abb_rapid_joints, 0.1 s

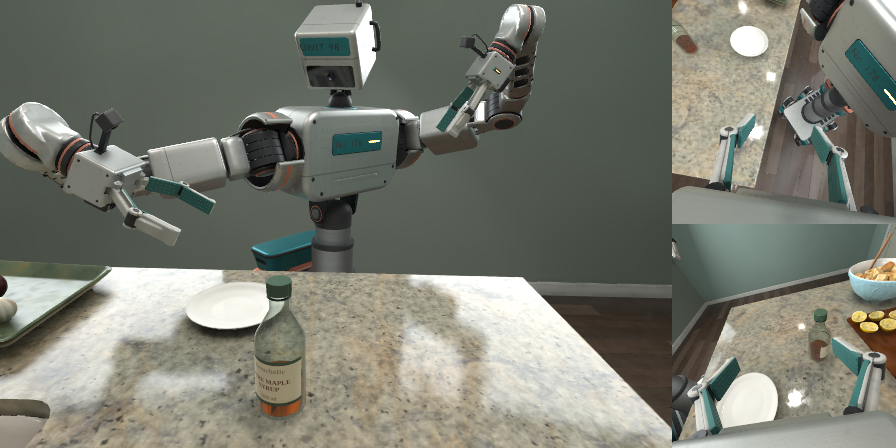R joints 116 115 -88 91 -77 103 -91, 375 -635 246, 64 61 -47, 69 -72 0, 144. L joints 108 12 -63 75 -101 135 -101, 426 -11 369, -37 -37 -85, -73 69 2, 94. Torso joints 287. Camera 965 -919 444, -67 67 -30, 70 71 2
T_ROB_R: MoveAbsJ [116.5,114.7,-88.4,91.3,-76.5,102.6,-91.0], vmax, fine, tool0;
T_ROB_R: g_MoveTo 143.9;
T_ROB_L: MoveAbsJ [107.9,11.9,-62.5,74.8,-101.1,135.2,-100.8], vmax, fine, tool0;
T_ROB_L: g_MoveTo 93.9;
Set_torso [286.8];

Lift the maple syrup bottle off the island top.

T_ROB_R: MoveAbsJ [115.7,106.5,-97.7,78.0,-71.0,100.7,-102.5], vmax, fine, tool0;
T_ROB_L: MoveAbsJ [114.2,5.8,-70.5,68.2,-103.7,137.1,-115.4], vmax, fine, tool0;
T_ROB_L: g_MoveTo 85.8;
